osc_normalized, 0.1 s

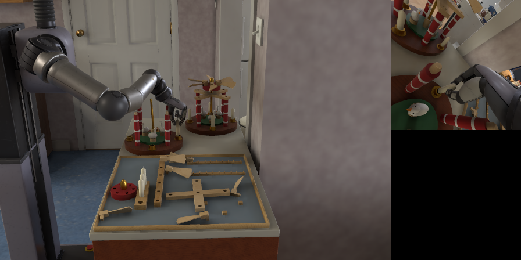R 488 29 88, -2 3 -100, 100 -1 -2, 3, tips 13 27 104, 13 48 105, 5 38 52, -9 36 47. Base. Camera 503 -1403 598, 3 94 -35, 100 -4 -1

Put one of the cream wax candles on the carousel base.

[0.000, 0.001, -0.003, 0.003, 0.006, 0.000, 1.00, 0.000, 0.000, 0.000, 0.000, 0.000, 0.000, 0.000, 0.000, 0.000, 0.000, 0.000, 0.000, 0.000, 0.000, 0.000]
